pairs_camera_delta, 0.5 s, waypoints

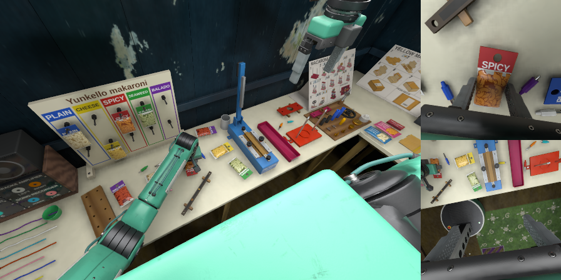R 263 -175 442, -1 63 78, 90 -34 28, 110. L -103 115 847, -6 49 87, -96 22 -19, 52. Base. Camera 748, 1 -63 -78

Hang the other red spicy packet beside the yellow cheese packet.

R: position x=+0 y=+0 z=+0 rotation rx=+0.0 ry=+0.0 rz=+0.2 | L: position x=+1 y=-6 z=-10 rotation rx=+0.2 ry=-0.2 rz=+0.0 grip=-3 | base forward=+0 left=+0 turn_left=+0.0
